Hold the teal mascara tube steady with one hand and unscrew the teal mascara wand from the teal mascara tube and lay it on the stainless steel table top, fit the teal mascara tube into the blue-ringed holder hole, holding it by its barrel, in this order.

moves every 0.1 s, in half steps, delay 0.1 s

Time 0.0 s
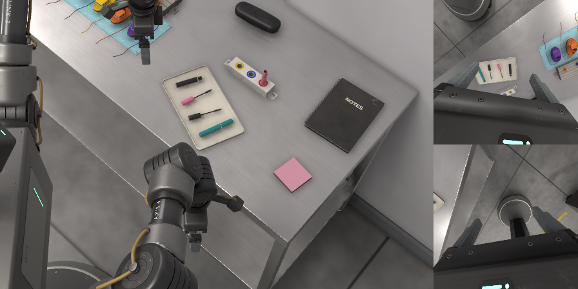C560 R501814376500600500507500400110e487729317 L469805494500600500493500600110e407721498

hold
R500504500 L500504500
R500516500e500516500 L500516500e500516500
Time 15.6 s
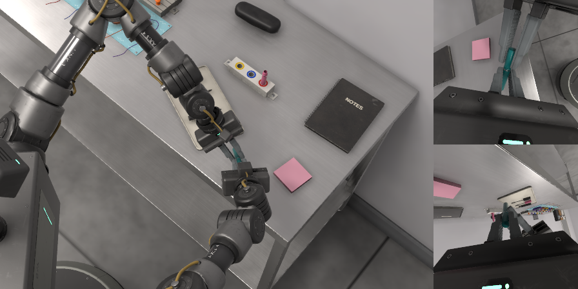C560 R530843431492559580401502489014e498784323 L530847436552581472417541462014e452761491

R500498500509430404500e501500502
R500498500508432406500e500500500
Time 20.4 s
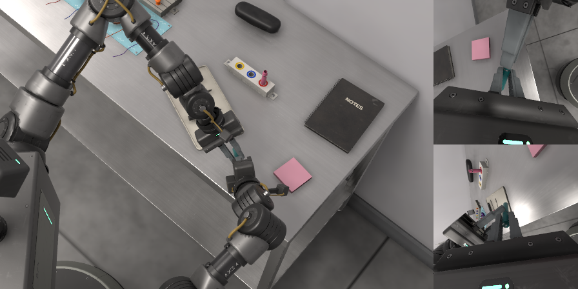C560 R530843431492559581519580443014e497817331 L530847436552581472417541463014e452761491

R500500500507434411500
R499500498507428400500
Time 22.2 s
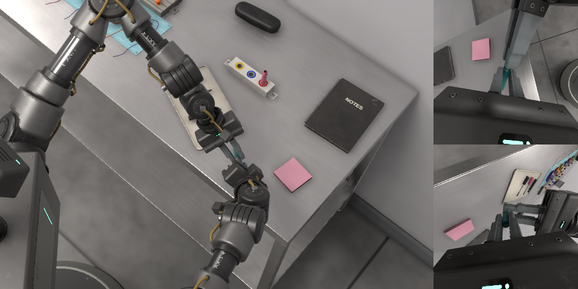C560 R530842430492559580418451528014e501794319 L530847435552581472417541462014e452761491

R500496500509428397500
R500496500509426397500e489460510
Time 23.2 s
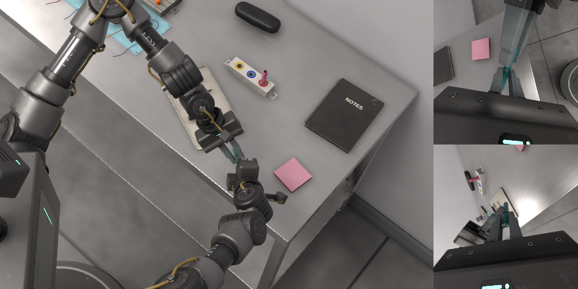C560 R530842430492559580506581441014e497781324 L530847435552581472417541463014e452761491

R500498500502492489500
hold
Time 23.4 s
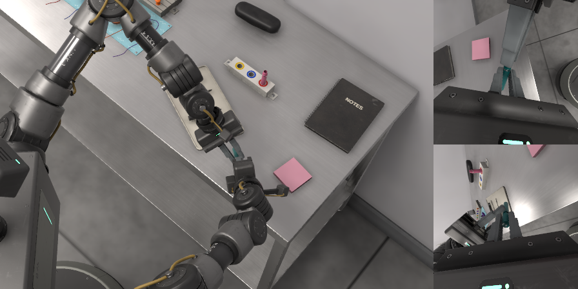C560 R530842430493559580518580443014e496779325 L530847436552581472417541462014e452761491

hold
R500500500500500500511
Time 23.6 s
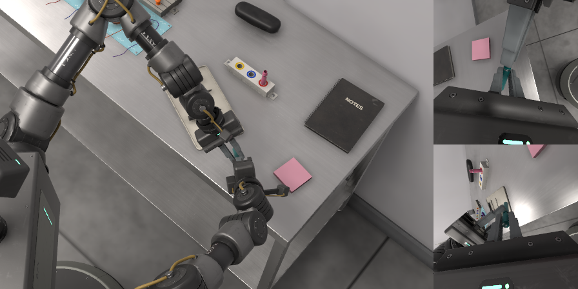C560 R530842430492559580519580443014e496779325 L530847436552581472417541462014e452761491

hold
hold
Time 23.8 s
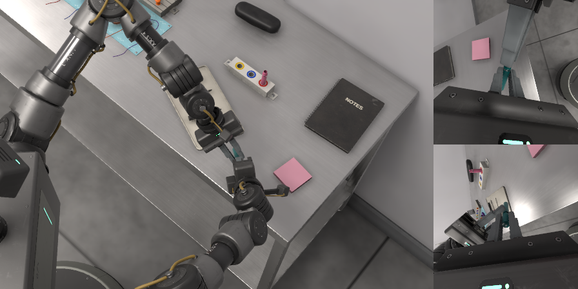C560 R530842430492559580519580443014e496780326 L530847436552581472417541462014e452761491

hold
R499500498500502500500
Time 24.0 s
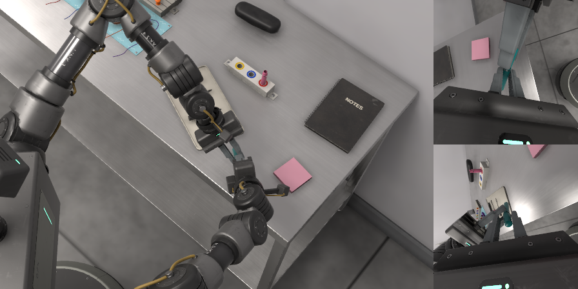C560 R530842430492559580519580443025e496779326 L530847436552581472417541463014e452761491

R499500498501508496500
R499500498502516489500
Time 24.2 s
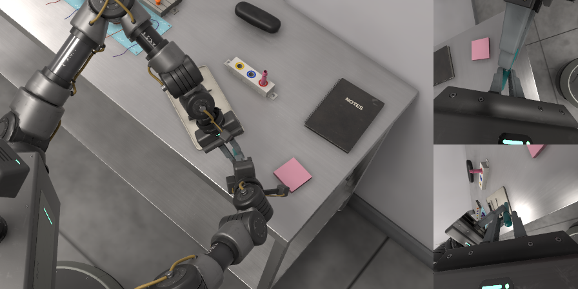C560 R530842430493559580519580443025e496779325 L530847436552581472417541463014e452761491

R497500499507532478500
R497500499511544471500e487456492
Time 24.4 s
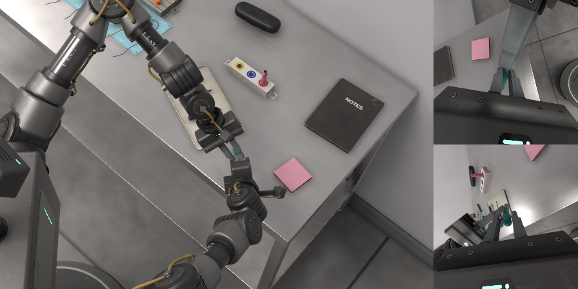C560 R530842430502558581518580443025e495777325 L530847436552581472417541463014e452761491

R497500497510550467500e487468500
R497498497510550467500
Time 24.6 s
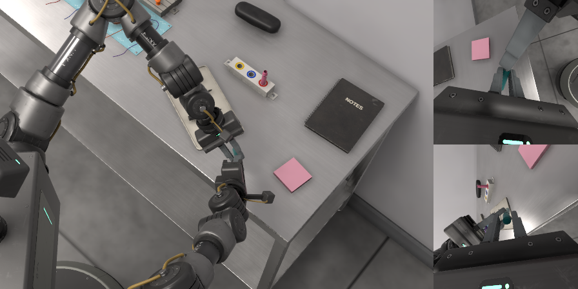C560 R530842430517554582518580443025e494772324 L530847436552581472417541463014e452761491

R497498497508540474500e489496523
R497498499504526482475e498510513
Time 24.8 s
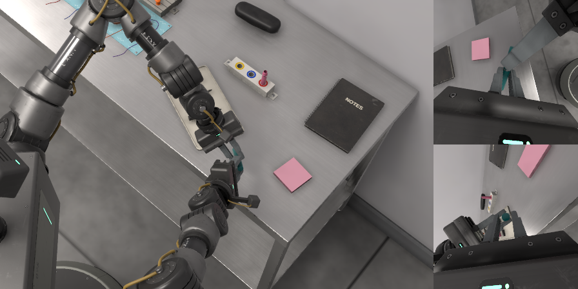C560 R530842430537549579517580443025e493770325 L530847435552581472417541463014e452761491

R499500498503514490500
hold
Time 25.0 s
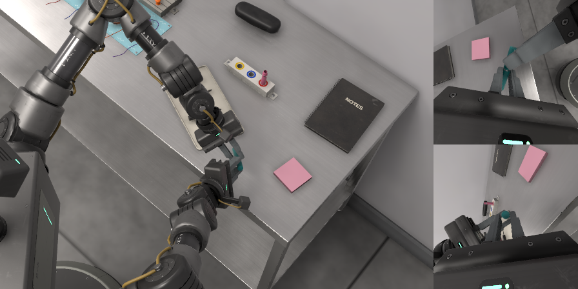C560 R529842430549544575517580443014e492771327 L530847436552581472417541463014e452761491

R500500500
hold
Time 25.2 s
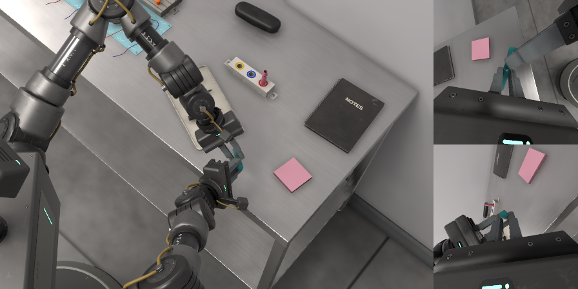C560 R529842429550543575517581443014e492771327 L530847435552581472417541463014e452761491

R501496496
R502492487
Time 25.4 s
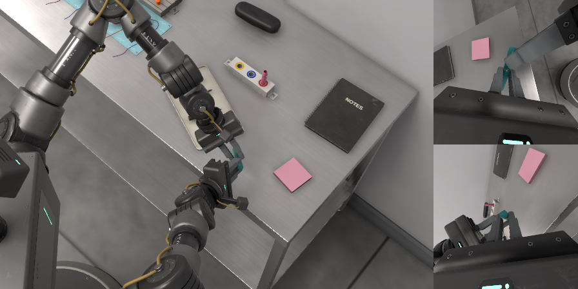C560 R529842429550543575517580443014e492771327 L530847436552581472417541463014e452761491

R503478467
R504464450
